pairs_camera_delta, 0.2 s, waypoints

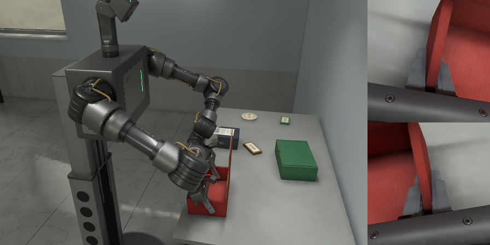R 112 345 1277, 50 82 28, -18 42 -89, 9. L 157 246 1485, 49 81 32, -19 45 -87, 9. Base. Camera 935, -2 -89 -46

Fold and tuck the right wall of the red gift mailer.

R: position x=+1 y=+2 z=+1 rotation rx=-0.9 ry=+0.3 rz=+0.7 grip=-5 | L: position x=+0 y=+1 z=+0 rotation rx=-0.2 ry=+0.6 rz=-0.9 grip=-9 | base forward=+0 left=+0 turn_left=+0.0
